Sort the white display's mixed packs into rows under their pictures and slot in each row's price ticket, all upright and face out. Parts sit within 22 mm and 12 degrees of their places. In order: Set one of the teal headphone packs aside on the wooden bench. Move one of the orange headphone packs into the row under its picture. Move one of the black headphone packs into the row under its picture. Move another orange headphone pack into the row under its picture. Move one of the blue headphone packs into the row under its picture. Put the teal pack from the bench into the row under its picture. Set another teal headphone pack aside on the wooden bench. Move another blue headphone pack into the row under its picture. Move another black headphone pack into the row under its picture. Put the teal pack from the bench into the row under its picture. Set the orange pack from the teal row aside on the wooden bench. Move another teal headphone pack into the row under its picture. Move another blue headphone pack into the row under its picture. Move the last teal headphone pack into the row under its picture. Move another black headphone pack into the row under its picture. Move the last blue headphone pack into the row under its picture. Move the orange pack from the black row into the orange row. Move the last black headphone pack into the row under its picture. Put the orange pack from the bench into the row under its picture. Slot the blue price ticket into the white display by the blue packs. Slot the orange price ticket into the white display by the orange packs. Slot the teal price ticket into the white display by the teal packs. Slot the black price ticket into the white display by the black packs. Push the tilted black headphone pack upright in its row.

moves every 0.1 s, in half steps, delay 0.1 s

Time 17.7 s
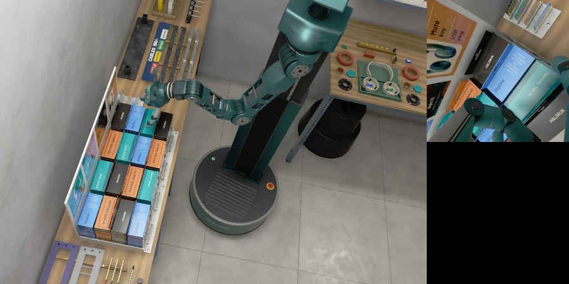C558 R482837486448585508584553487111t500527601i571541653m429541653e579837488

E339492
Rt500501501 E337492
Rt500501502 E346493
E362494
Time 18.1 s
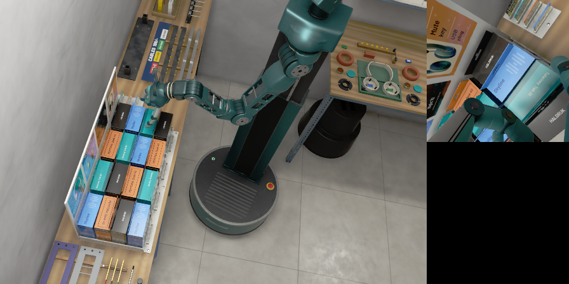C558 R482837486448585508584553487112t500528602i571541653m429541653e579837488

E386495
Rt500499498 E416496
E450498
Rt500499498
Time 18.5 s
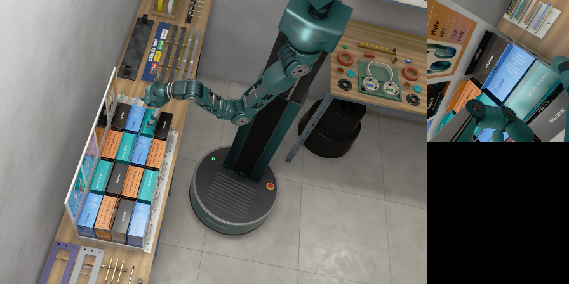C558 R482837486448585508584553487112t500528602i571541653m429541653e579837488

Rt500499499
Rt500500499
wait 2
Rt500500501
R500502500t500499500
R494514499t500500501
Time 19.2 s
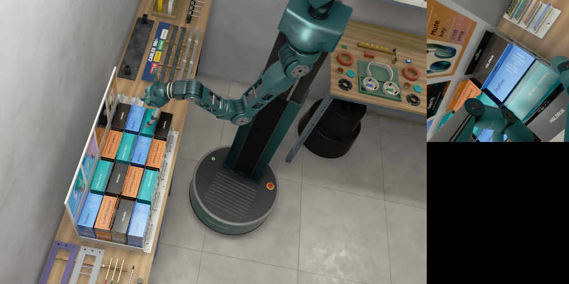C558 R482837486448585508584553487112t500528601i571541653m429541653e579837488

R488528499500498500500
R488550499t500501501
R492564499
R498564500t500499499
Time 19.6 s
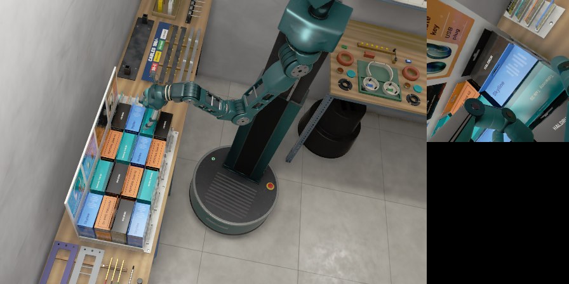C558 R480843486448585507584553488112t500528602i571541653m429541653e580837489

R500554500t500499500
R502544500t500499499
R500532500t500499499
R500520500t500500498
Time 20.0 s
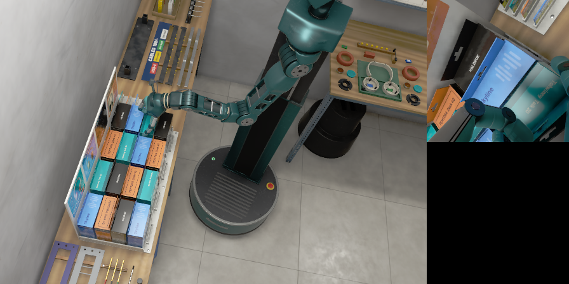C558 R479855486448585507584553488111t500527601i571541653m429541653e585839490

hold
R500500500
hold
Rt500500501
hold
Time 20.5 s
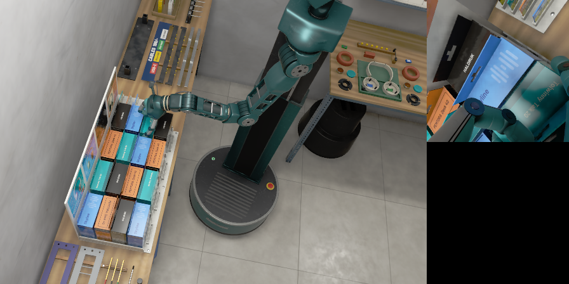C558 R479857486448585507584553488112t500527599i571541653m428541653e586840490

Rt500501502m501500500
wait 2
Rt500499499i499500499m500500499
Rm499501498
Rm498501498
Rt500499498i497498500m500500499
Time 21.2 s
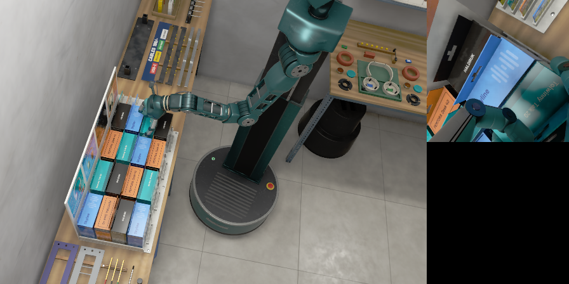C558 R479857486448585507584553488111t500528601i571541652m429541652e586839490

Rm504498501
Rt500500499i496498500m507496502
Ri496498501m508495503
Rt500500501i494496502m509495503
Ri491495503m509495503
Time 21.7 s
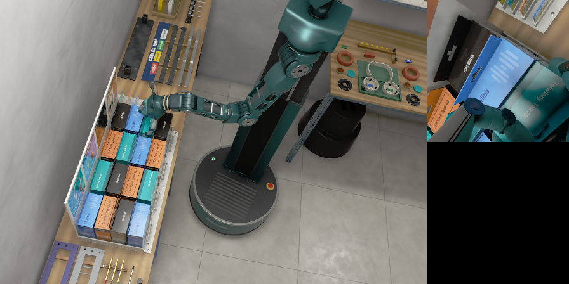C558 R479857486448585507584553488108t500527599i569540651m431540652e586839490

Rt500501502m509495503
R500492500
R500478500t500501502i491495503
R500454498
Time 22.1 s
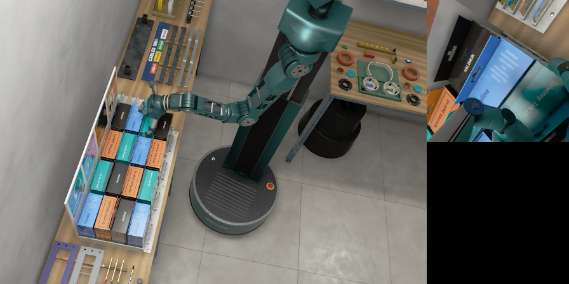C558 R479856486448585507584553488107t500528601i568540652m432539652e586839490

R500432500
R500414500
R500402500
R502400504498500500500
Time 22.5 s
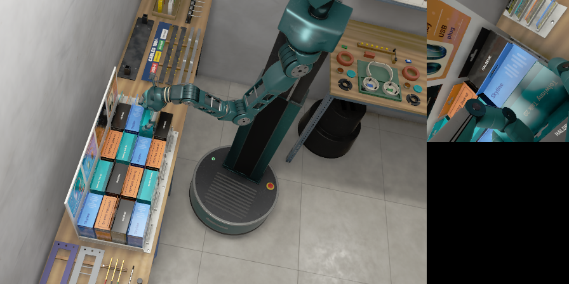C558 R479841486447585507584553488107t500528602i568539652m432539653e581838489

R503406512492500501500
R504412522486500501500
R504414528482500501500
R504416526484500501500
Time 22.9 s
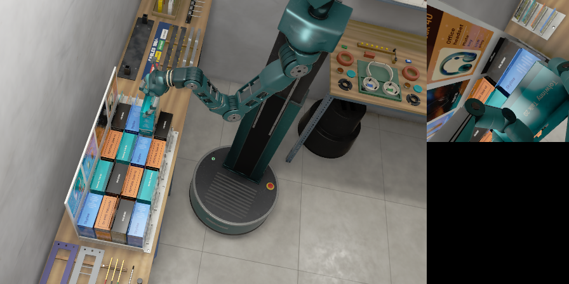C558 R480822489446584501583553485107t500528602i568539652m432539653e570833489

R502418520488500501500
R501428512492500501500
R500446506
R502466502
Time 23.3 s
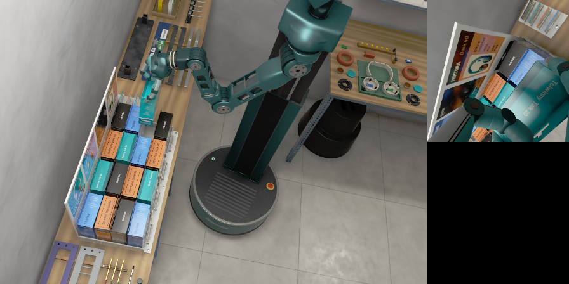C558 R480806492445584495583553480107t500528602i568539652m432539653e559826493

hold
hold
R500498500498500500500
R500498500
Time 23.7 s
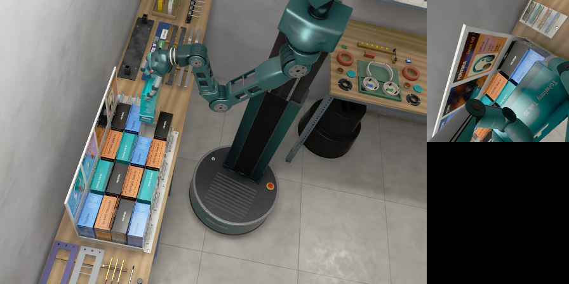C558 R480803493446584495583553480107t500528602i568539652m432539653e556823493

hold
R505500508500504498500
R512500519502510498500
R519500535504518500500
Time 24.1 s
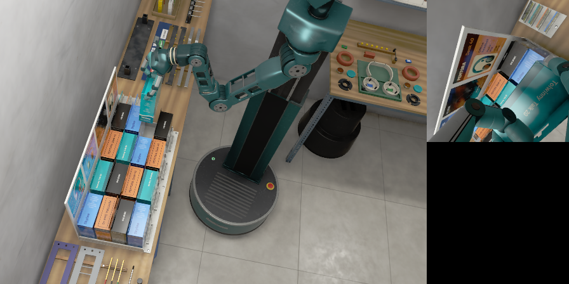C558 R481803494446584495583552478107t500528602i568539652m432539653e556823493

R528500550506526498500
R535502563508532497500
R538502569508534497500
R538502573508536495500
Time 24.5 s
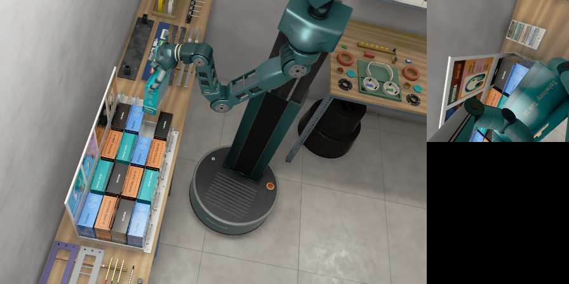C558 R487804505447584510578553465107t500528602i568539652m432539653e558824494

R536500573508538495500
R536502575506538496500
R539502579504538498500
R541500583502538498500
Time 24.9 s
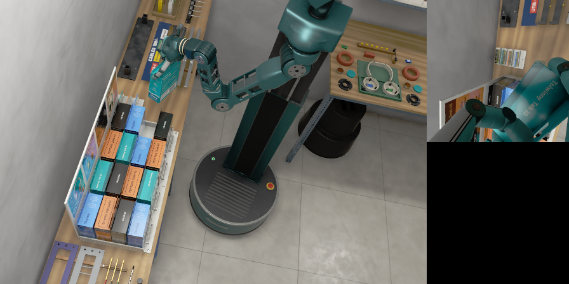C558 R495804522454585527567553448107t500528602i568539652m432539653e559825496

R541498583502538498500
R536508575500536498500
R527528564500532496500
R514558545501526494500
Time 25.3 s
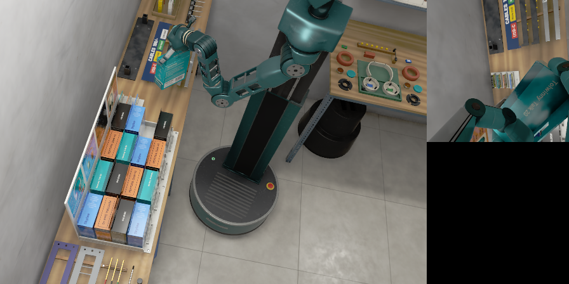C558 R503806539464585538551552432107t500528602i568539652m432539653e560826501

R498586524501520494500
R491604511497520490500
R491608509491524489500
R495604512477530484500
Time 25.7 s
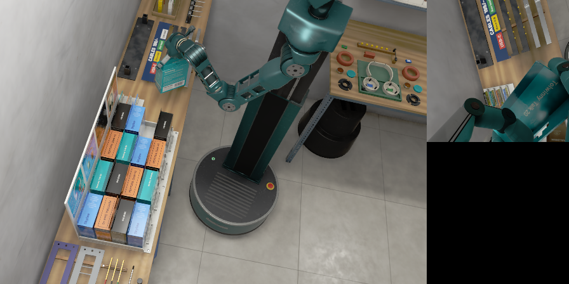C558 R503822544474587542544549425107t500528602i568539652m432539653e568831500

R499600518456538480500
R504594520442542481500
R510590519436542483500
R513582513435540487500
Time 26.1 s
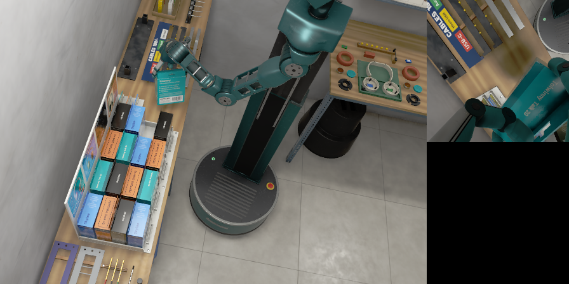C558 R503844546494598521526521406107t500528602i568539652m432539653e565828505

R517566509433540493500
R517550507434542499500
R516534503434542503500
R516524499435542509500
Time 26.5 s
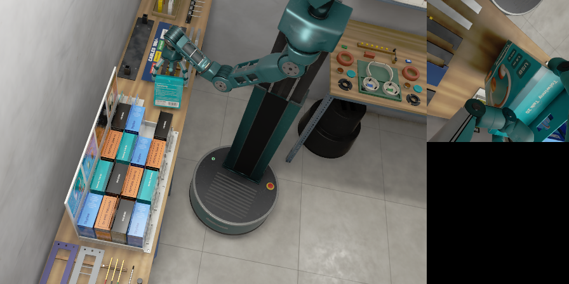C558 R507860547498595468493468406107t500528602i568539652m432539653e562823519

R518520495437544513500
R519520490441548519500
R517518485450554522500
R517512483462562521500
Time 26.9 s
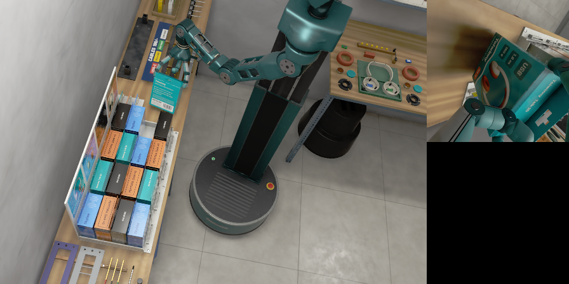C558 R509864545471571436471430435107t500528602i568539652m432539653e569823529

R516508481475568516500
R516504479487574511500
R516502477495576506500
R516500475498578502500
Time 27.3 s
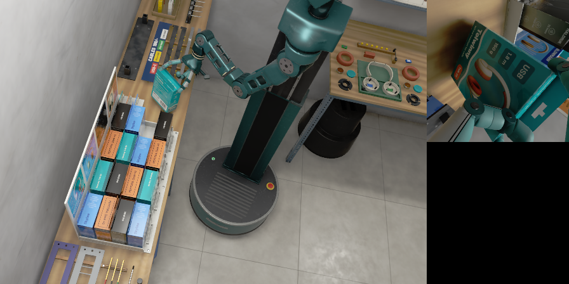C558 R511866542438557446456418463107t500528602i568539652m432539653e585835521

R517498468500578500500
R519498466500578500500
R519498462500578502500
R515502463500578502500
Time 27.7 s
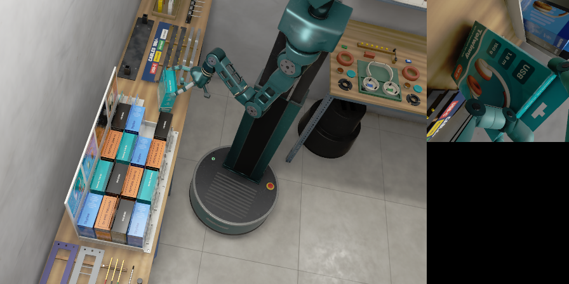C558 R515866536418557494443418496107t500528602i568539652m432539653e600842504

R513508463500578502500
R509512465500576502500
R505516467498574502500
R504516474498562502500
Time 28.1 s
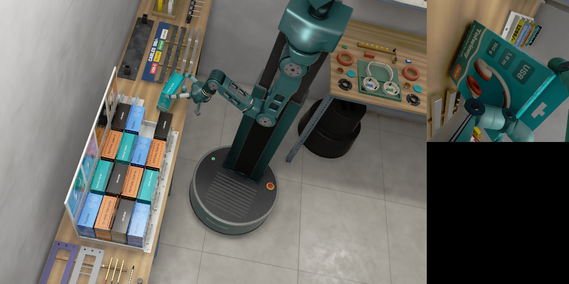C558 R518868529427556539450417526107t500528602i568539652m432539653e610844495

R503512482500546502500
R501508490500528500500
R502502496498512500500
hold
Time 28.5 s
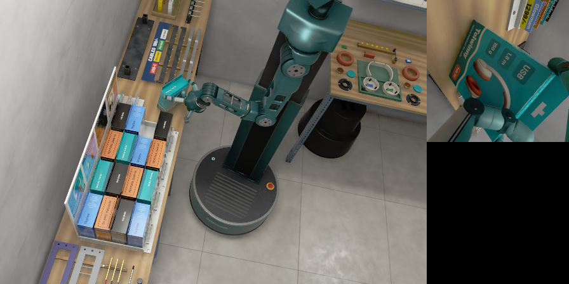C558 R518870526442556559460417540107t500528602i568539652m432539653e608844494

hold
R500500500
R500504500502500500500
R500514500
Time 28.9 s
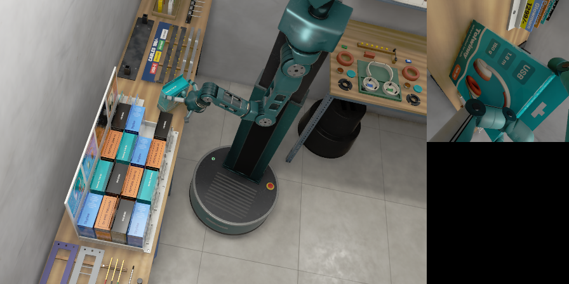C558 R519870526442556559461417540107t500528602i568539652m432539653e608844494

R494516504
R487510513
R485508515
hold
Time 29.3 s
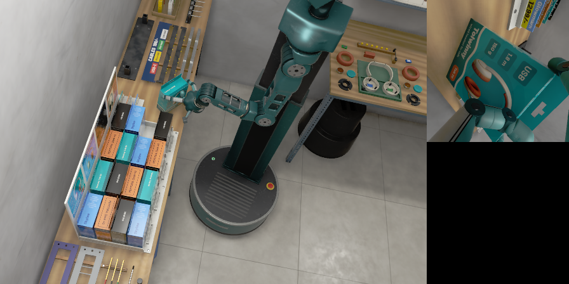C558 R517872528442555559461417539107t500528602i568539652m432539652e607844495

hold
hold
hold
Ri501501501m499501501
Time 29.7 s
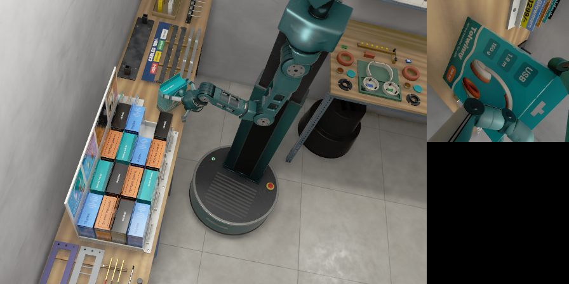C558 R516872529442555559461417539107t500528602i568539652m431540652e606843495

Ri500500501m500500501
hold
Rt500499499i500500501m501500501
hold
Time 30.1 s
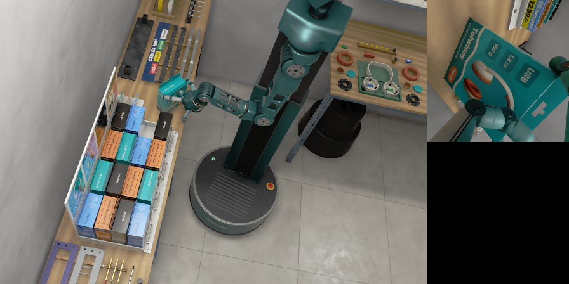C558 R516873529442556559461417540111t500527601i571541653m429541653e606843495

Rm502499501
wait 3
R498482496500498500500
R493462493504492502500
R483434483508480503500
